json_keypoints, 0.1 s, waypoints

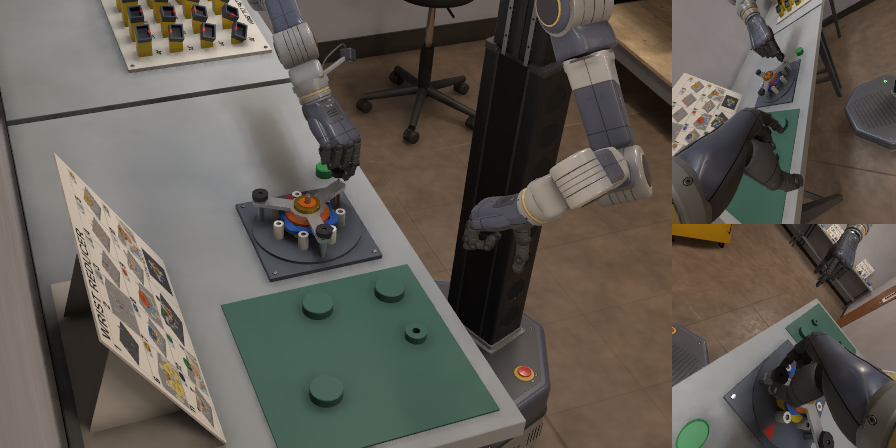R 387 -6 94, 0 0 -100, -1 100 0, 14, tips 15 26 124, 15 65 125, 7 45 63, -10 43 56, -22 42 51. L 376 356 132, 0 0 -100, -26 97 0, 50, tips 15 -2 125, 15 -90 125, 6 -44 74, -10 -41 66, -21 -39 60. Base. Camera 1349 1070 1125, -52 -58 -63, -77 64 4
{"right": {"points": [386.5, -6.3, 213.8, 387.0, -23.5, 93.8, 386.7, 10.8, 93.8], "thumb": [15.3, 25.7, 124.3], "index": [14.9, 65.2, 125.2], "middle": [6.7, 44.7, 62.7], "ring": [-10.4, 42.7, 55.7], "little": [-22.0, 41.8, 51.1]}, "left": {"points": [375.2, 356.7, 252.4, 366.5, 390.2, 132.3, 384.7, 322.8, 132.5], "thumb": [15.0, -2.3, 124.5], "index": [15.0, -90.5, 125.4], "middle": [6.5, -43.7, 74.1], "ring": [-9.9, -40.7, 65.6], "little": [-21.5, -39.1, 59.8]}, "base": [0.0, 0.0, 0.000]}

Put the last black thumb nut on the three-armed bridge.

{"right": {"points": [386.2, -5.5, 211.3, 386.6, -15.8, 91.3, 386.4, 4.7, 91.3], "thumb": [16.1, 36.6, 121.7], "index": [16.7, 54.1, 122.1], "middle": [6.7, 44.9, 63.4], "ring": [-10.6, 43.1, 55.5], "little": [-21.6, 41.8, 51.0]}, "left": {"points": [375.3, 356.8, 252.3, 366.6, 390.4, 132.2, 384.8, 322.8, 132.4], "thumb": [15.0, -2.4, 124.5], "index": [15.0, -90.4, 125.4], "middle": [6.5, -43.7, 74.2], "little": [-21.7, -39.3, 59.2]}, "base": [0.1, 0.2, 0.000]}
